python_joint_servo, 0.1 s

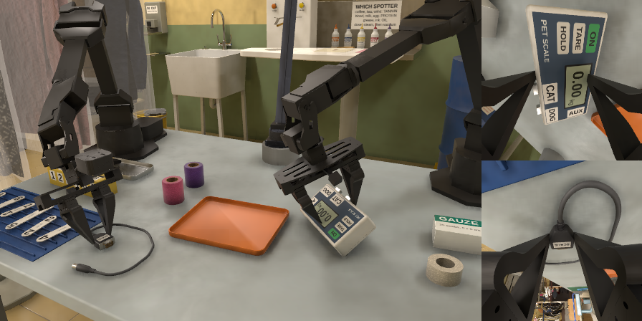R joints 24 28 94 28 43 -64, 498 -203 19, 14 41 -90, -94 34 1, 30. L joints 45 29 83 -3 88 -101, 352 190 57, -21 29 -93, 51 -78 -36, 65. Camera 1005 264 397, -87 -33 -36, -34 94 -3
right.servo_j([0.423, 0.493, 1.644, 0.480, 0.744, -1.110])
right.gripper.move(0.030)
left.servo_j([0.793, 0.510, 1.449, -0.057, 1.543, -1.759])
left.gripper.move(0.065)

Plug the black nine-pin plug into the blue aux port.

right.gripper.move(0.020)
left.servo_j([0.794, 0.515, 1.442, -0.058, 1.552, -1.758])
left.gripper.move(0.061)
